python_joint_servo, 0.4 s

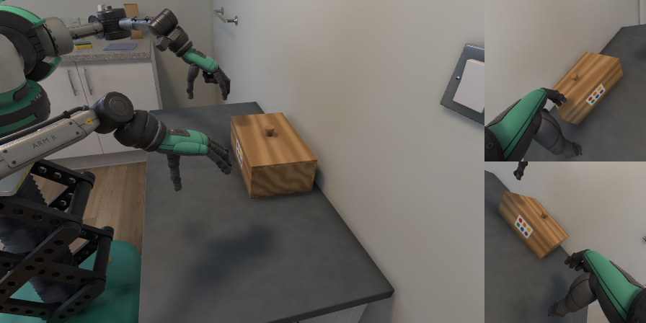R joints 74 86 -65 133 55 -53 43, 487 -255 948, 20 -1 -98, 95 24 20, 88, tips 15 -5 125, 21 99 126, 4 98 126, -12 99 122, -28 99 105. L joints 104 44 -85 109 64 -73 52, 554 80 992, 4 2 -100, -96 27 -3, 88, tips 15 5 124, 24 -99 125, 6 -98 125, -10 -40 66, -21 -39 60. Torso joints 211. Base. Camera 452 -741 1312, 21 80 -56, 97 -24 2
right.servo_j([1.291, 1.506, -1.141, 2.324, 0.962, -0.925, 0.747])
right.gripper.move(0.088)
right.move_thumb(0.015, -0.005, 0.125)
right.move_index(0.021, 0.099, 0.126)
right.move_middle(0.004, 0.098, 0.126)
right.move_ring(-0.012, 0.099, 0.122)
right.move_little(-0.028, 0.099, 0.105)
left.servo_j([1.810, 0.766, -1.488, 1.900, 1.118, -1.266, 0.912])
left.gripper.move(0.088)
left.move_thumb(0.015, 0.005, 0.124)
left.move_index(0.024, -0.099, 0.125)
left.move_middle(0.006, -0.098, 0.125)
left.move_ring(-0.010, -0.040, 0.066)
left.move_little(-0.021, -0.039, 0.060)
torso.move(0.211)
base.move(0.000, 0.000, 0.000)

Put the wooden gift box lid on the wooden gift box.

finish()
